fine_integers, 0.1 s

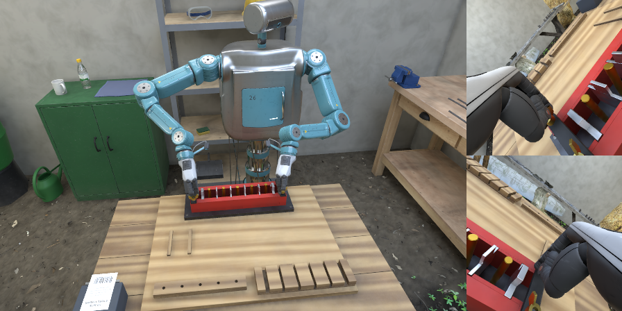R 513 -317 961, 17 14 -98, 99 -2 17, 0, tips 21 44 80, 18 45 124, 6 43 75. L 529 4 962, 17 -5 -98, -94 30 -18, 0, tips 21 -44 80, 16 -52 126, 6 -43 74. Base. Camera 1386 -223 1716, -83 5 -56, 8 100 -3
51257,-31703,96077,22036,21793,3421,0,2079,4381,8029,1765,4515,12356,587,4321,7451,52866,448,96177,-17900,24400,-2202,0,2131,-4397,8026,1646,-5220,12572,640,-4326,7439,0,0,0

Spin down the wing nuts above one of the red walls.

53229,-31600,96178,22009,21816,3452,0,2077,4407,8029,1665,4715,12456,595,4327,7515,50942,435,96177,-17891,24418,-2217,0,2127,-4408,8032,1625,-4990,12498,611,-4309,7393,0,-2,4
